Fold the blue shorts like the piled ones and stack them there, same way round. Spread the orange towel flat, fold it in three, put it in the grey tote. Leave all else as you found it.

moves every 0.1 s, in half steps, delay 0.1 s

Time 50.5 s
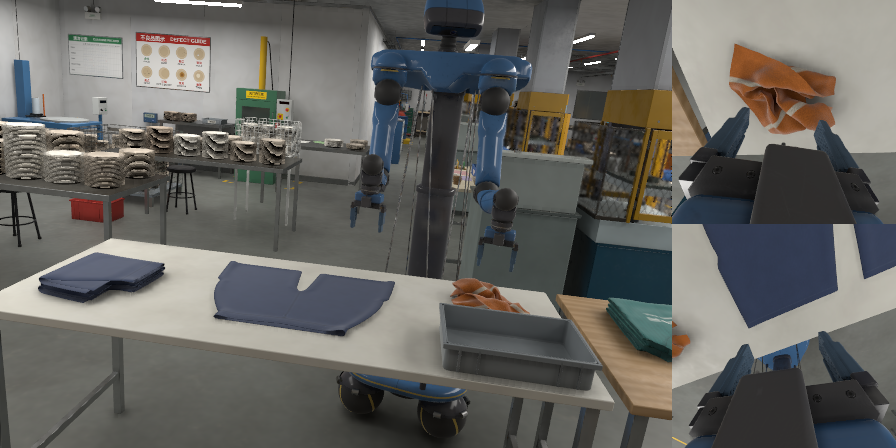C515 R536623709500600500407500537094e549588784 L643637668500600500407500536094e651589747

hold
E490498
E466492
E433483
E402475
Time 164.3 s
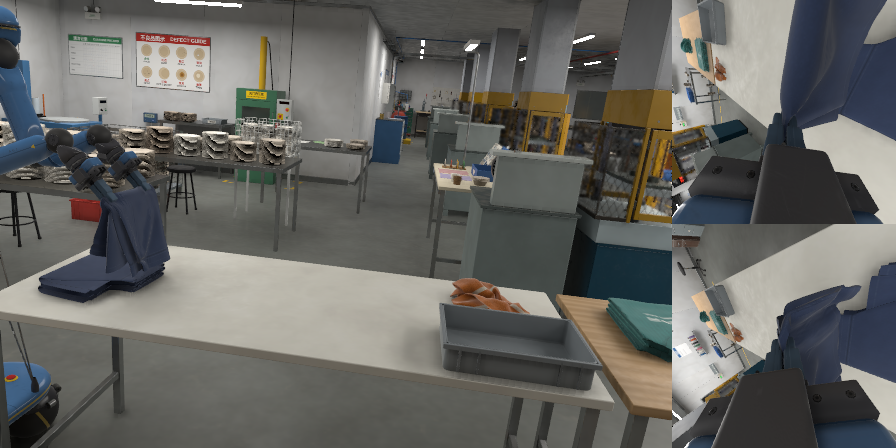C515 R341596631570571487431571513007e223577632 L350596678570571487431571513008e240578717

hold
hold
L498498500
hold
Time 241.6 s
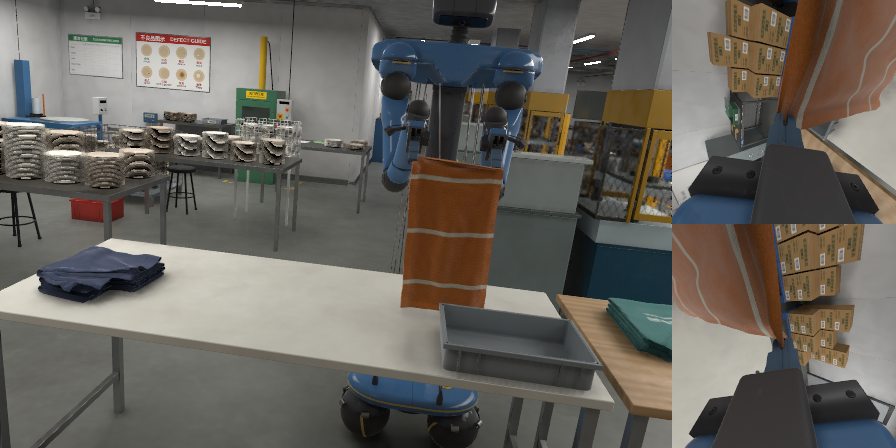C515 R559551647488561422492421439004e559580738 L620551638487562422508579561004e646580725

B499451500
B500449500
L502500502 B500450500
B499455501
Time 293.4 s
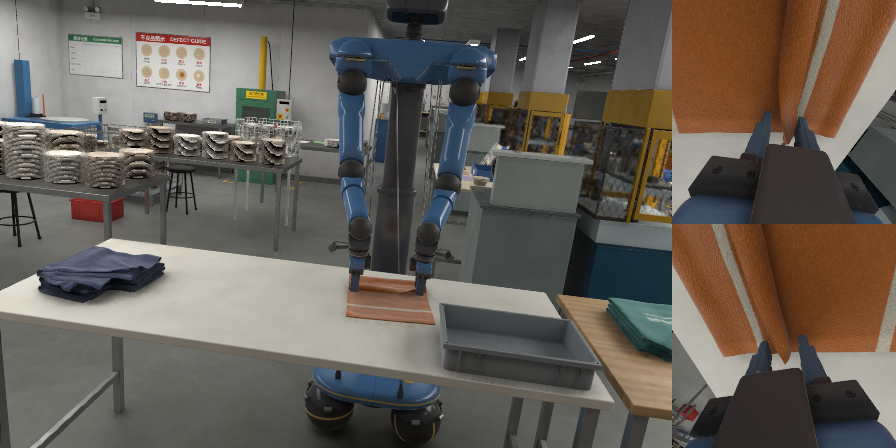C515 R528667679501597524495524403044e519577738 L584667681502597525505475597042e610583737

R502498500484500500500 L500498502486500500500
R502500502486500500506 L500500502486500500506
R500500500488500502500 L500500502488500500500
R500500500490500501500 L500500500490500501500
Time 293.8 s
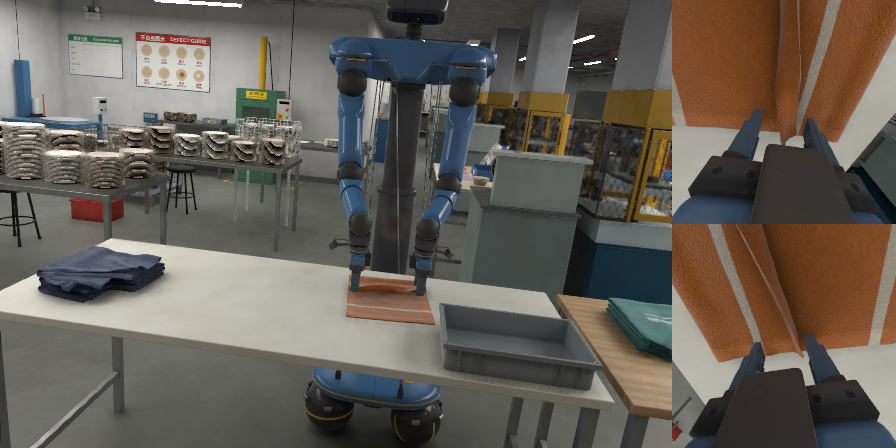C515 R528667679501599512495512401060e518581747 L584667682501599513505487599060e613585744

R500500500490500499500 L500502500490500501500
R500502500490500499500 L500502502490500501500
R500502500490500501500 L500502502490500499500
R500502502492500501500 L500502500492500499500
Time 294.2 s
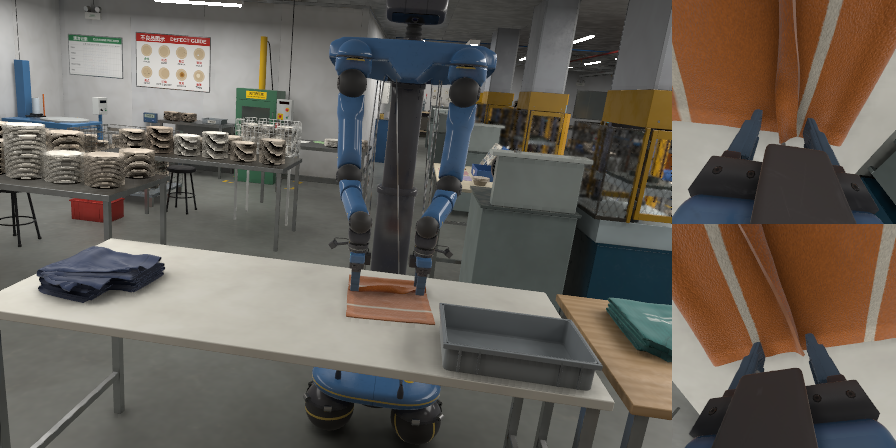C515 R528667679500600505494505400060e518583752 L584667682500600505505495600060e615586749

R500502500494500501500 L500502502494500501500
hold
hold
hold
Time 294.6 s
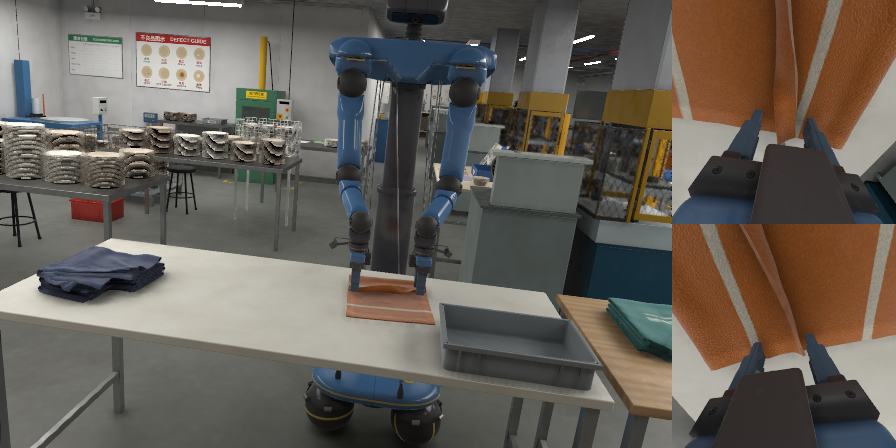C515 R528668680499600500494500400060e518584755 L585668682500600501505499600060e616587752

hold
hold
R500498500 L500500500
R500496500 L500500498
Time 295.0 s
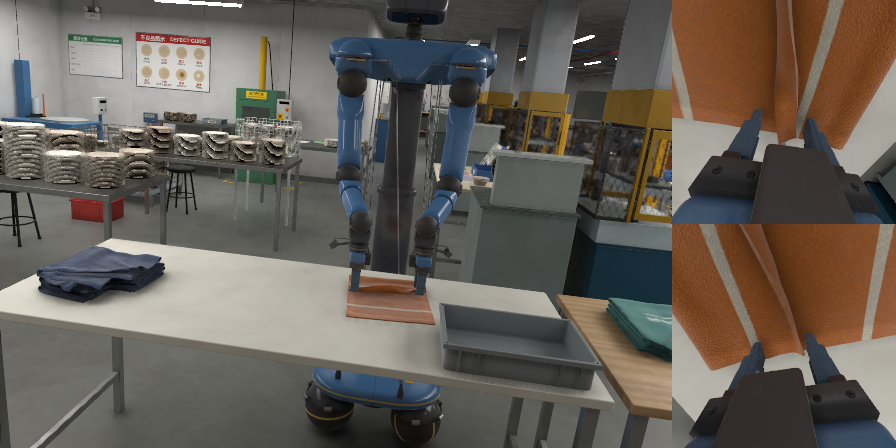C515 R528667679499600500494500400060e518584755 L584668682500600501505499600060e616587752

R500494498 L499502496
R500492498500498498500 L499504494498500500500
R499490494 L499504490
R499492494 L498502488
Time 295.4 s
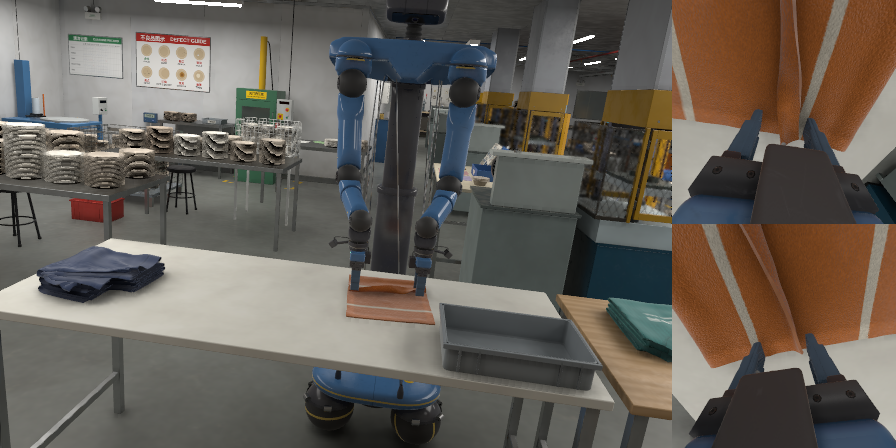C515 R528666679500600500495500400060e518584755 L584668681500600500505500600060e615586751

R499492492 L497500482500500498500
R499492490 L499500478
R501494490 L498500476
R501494490 L500500476
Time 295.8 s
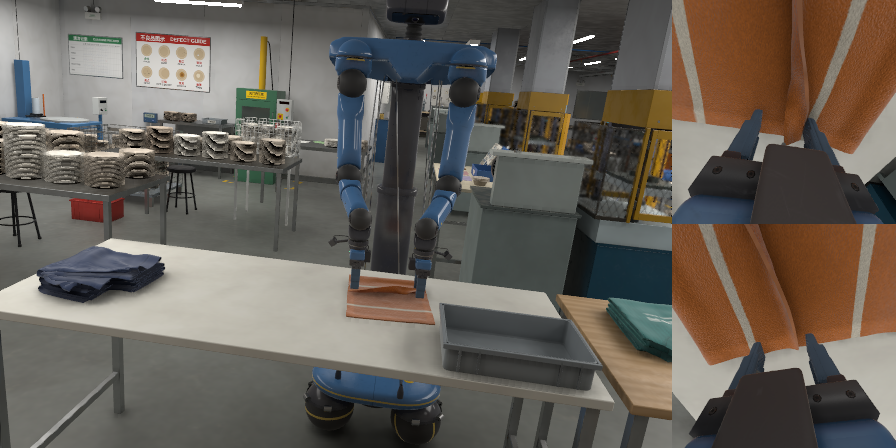C515 R528664677500600500495500400060e518583753 L584669676500600500505500600060e613585746

R500494488 L500498474
R498494488 L498498476
R498496488 L498498474
R500496488 L498500476
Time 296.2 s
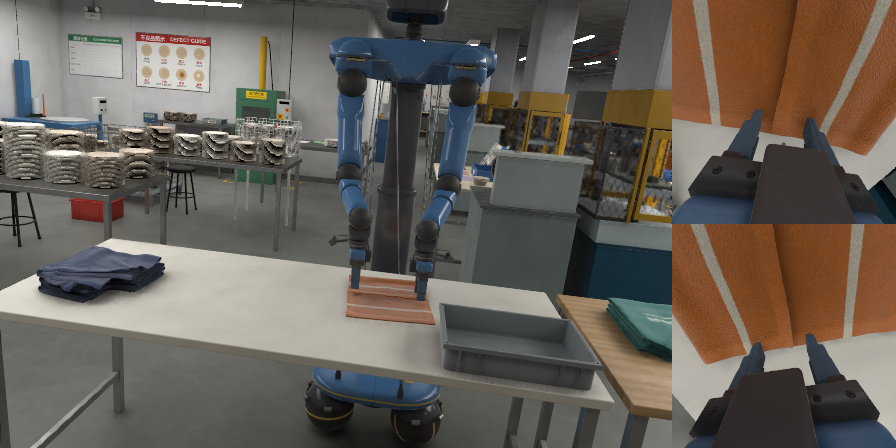C515 R528663674500600500495500400060e518583751 L584668671500600500505500600060e612584742

R500496488 L498500476
R500496488 L500500476
R498496488 L500498476
R498496488 L499500478
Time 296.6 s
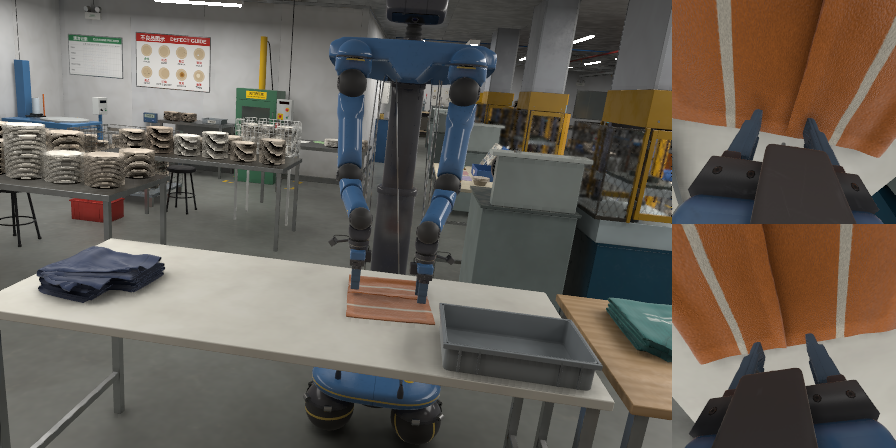C515 R528663672500600500495500400060e518582748 L584669665500600500505500600060e610583736

R498496488 L497500478
R500496488 L499500478
R500496488 L499498480
R501496490 L499496482
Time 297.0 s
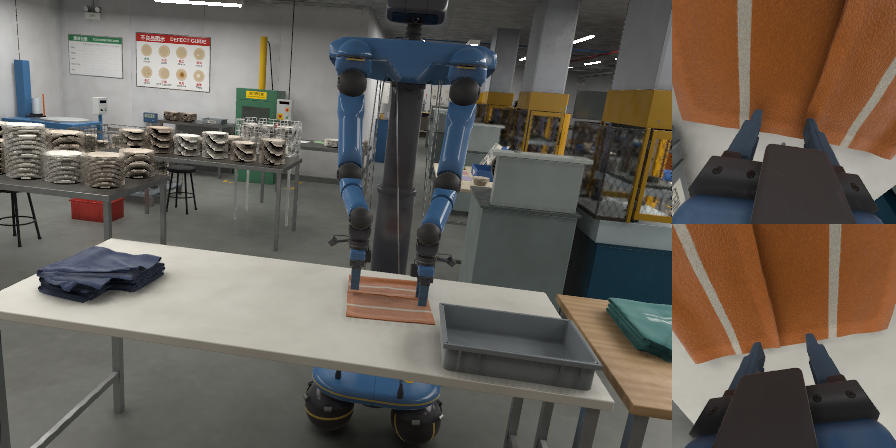C515 R528662668500600500495500400060e518580745 L583669660500600500505500600060e608580729

R498496488 L500490484
R499498490 L500484484
R499498490 L498478486
R501498492 L498478488
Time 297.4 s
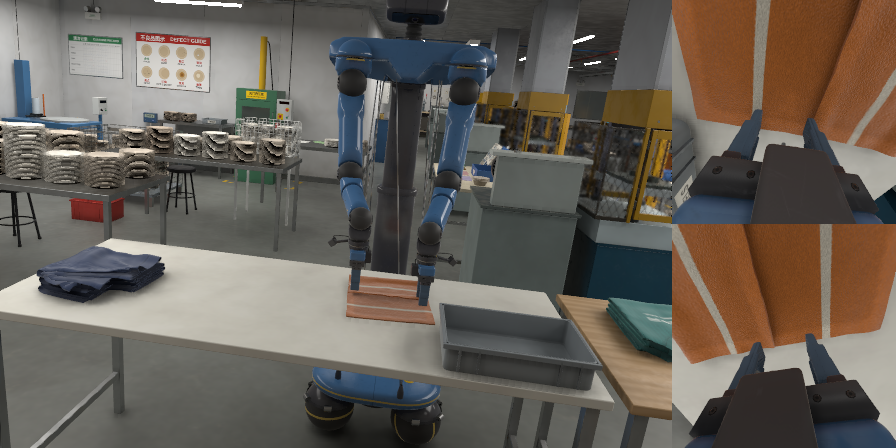C515 R527662666500600500495500400060e518580743 L583666656500600500505500600060e608579727

R501496492 L501480492
R499498494 L501484494
R499498496 L499490496
L500492498
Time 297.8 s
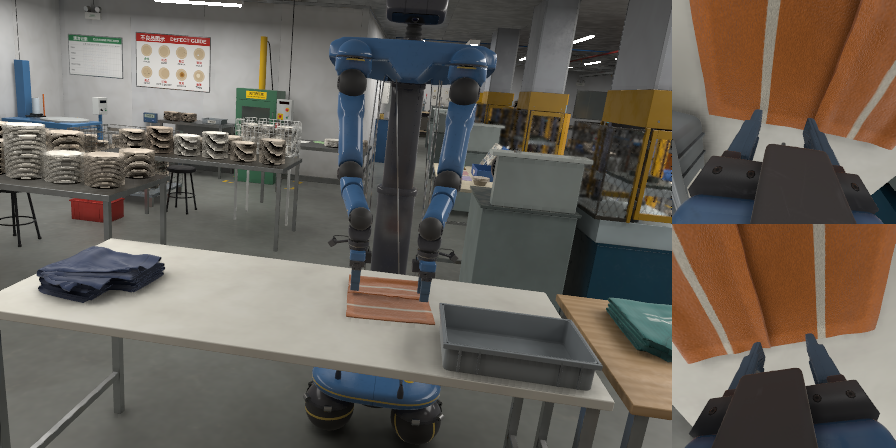C515 R527661665500600500495500400060e519579741 L583662655500600500505500600060e608578726

L500496500
hold
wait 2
L500498500
hold
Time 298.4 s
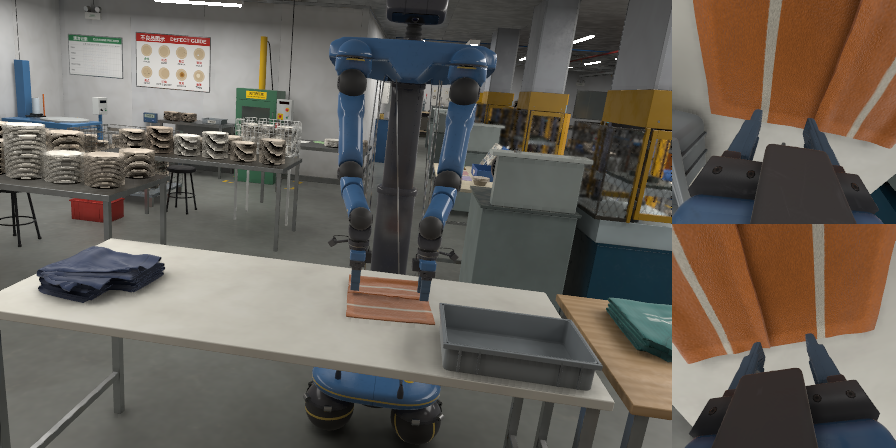C515 R527661665500600500495500400060e519579741 L583662654500600500505500600060e608578726

R500498500e499514504 Le503514504
Re499524508 Le503524508
Re499528508 Le503528508
Re499530508 Le503530508
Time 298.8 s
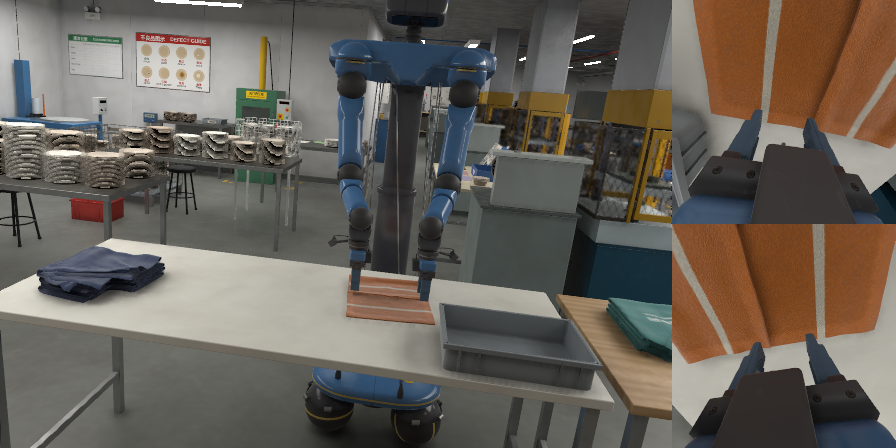C515 R527661665500600500495500400060e519581741 L583662654500600500505500600060e608581727

R500498500e499534508 L500498500e503534508
Re499538506 Le503538508
Re499540506 Le503540506
Re499542506 Le503542506
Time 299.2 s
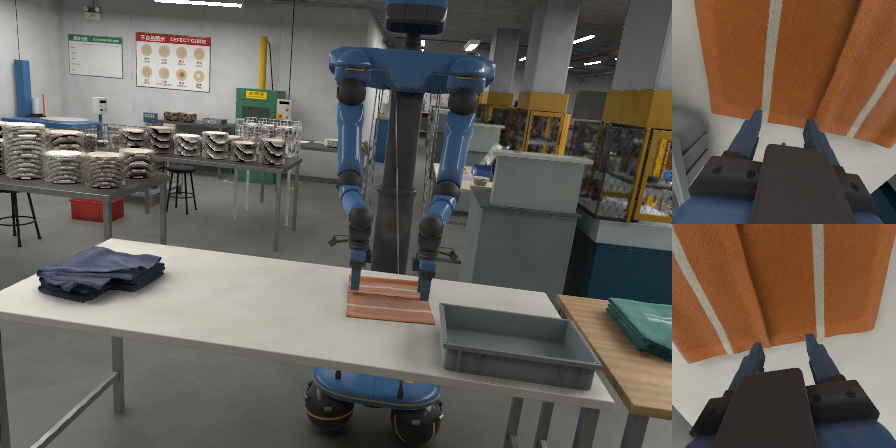C515 R527661664500600500495500400060e518589743 L583662654500600500505500600060e609589729

Re499542504 Le503542504
Re500542502 Le501542504
Re500542502 Le500542502
Re500542500 Le500542500
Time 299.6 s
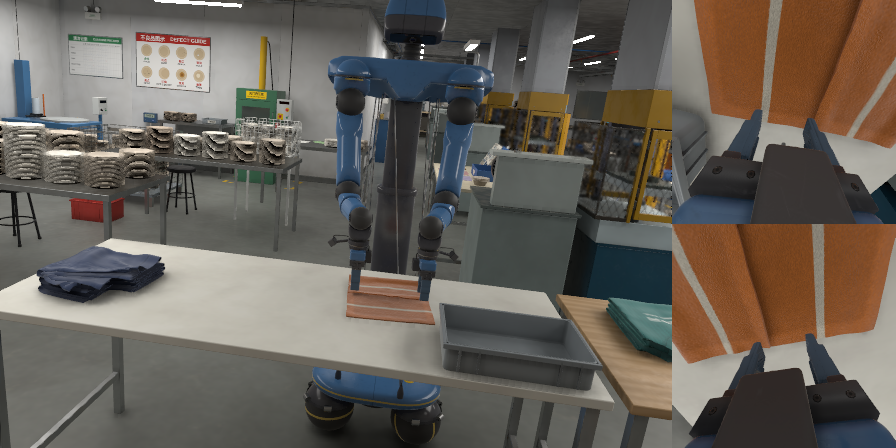C515 R527661665500600500495500400060e518598744 L583662655500600500505500600060e609598730

Re500540498 Le500540498
Re500538498 Le500540498
R500500500e500536498 Le500536498
Re499530496 Le499530496
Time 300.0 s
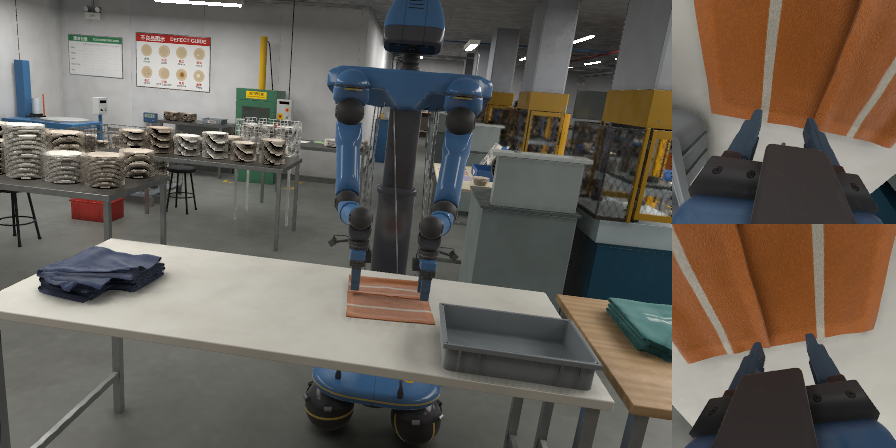C515 R527661665500600500495500400060e518609744 L583661654500600500505500600060e609609730

Re499526496 L500500500e499526496
Re500520498 Le500522498
Re500516498 Le500516498
R500502500 L500502500
